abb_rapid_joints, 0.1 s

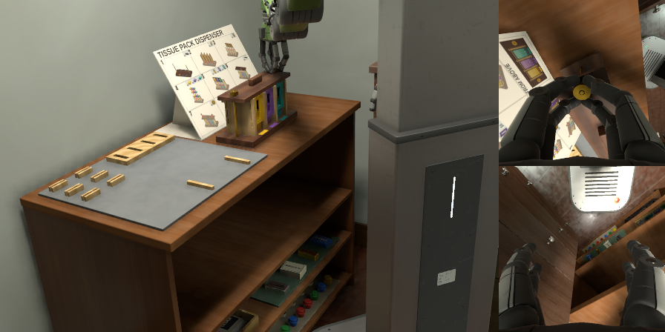R joints -17 -59 58 114 119 149 46, 261 -144 126, 0 0 -100, 0 100 0, 126, tips 18 -74 147, 18 74 147, -18 74 147, -18 -74 147. L joints -13 52 1 52 130 134 158, 660 68 167, 0 0 -100, -96 -27 0, 3, tips 19 8 147, 18 -11 148, -18 -8 147, -18 7 147. Torso joints 730. Base. Camera -1103 723 672, 87 -27 -41, -32 -94 -7
T_ROB_R: MoveAbsJ [-16.9,-58.7,58.4,113.5,118.8,149.1,46.0], vmax, fine, tool0;
T_ROB_R: g_MoveTo 126.1;
T_ROB_R: Set_thumb [18.4,-73.8,146.7];
T_ROB_R: Set_index [18.4,73.7,146.7];
T_ROB_R: Set_middle [-18.4,73.7,146.7];
T_ROB_R: Set_ring [-18.4,-73.7,146.7];
T_ROB_L: MoveAbsJ [-12.6,52.0,1.4,52.4,130.2,134.2,158.3], vmax, fine, tool0;
T_ROB_L: g_MoveTo 3.2;
T_ROB_L: Set_thumb [18.6,8.2,147.4];
T_ROB_L: Set_index [18.4,-11.0,147.5];
T_ROB_L: Set_middle [-18.4,-8.1,146.8];
T_ROB_L: Set_ring [-18.4,6.8,147.3];
Set_torso [730.1];
Set_base [0.0,0.0,0.0];

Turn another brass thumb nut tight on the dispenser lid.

T_ROB_R: MoveAbsJ [-16.9,-58.7,58.5,113.5,118.8,149.1,46.0], vmax, fine, tool0;
T_ROB_L: MoveAbsJ [-12.5,51.6,2.2,51.8,130.3,134.0,148.2], vmax, fine, tool0;
T_ROB_L: g_MoveTo 0.0;
T_ROB_L: Set_thumb [18.6,4.4,145.3];
T_ROB_L: Set_index [18.4,-3.5,144.4];
T_ROB_L: Set_middle [-18.4,-3.7,144.4];
T_ROB_L: Set_ring [-18.4,1.5,144.8];
Set_base [0.2,-0.1,0.0];
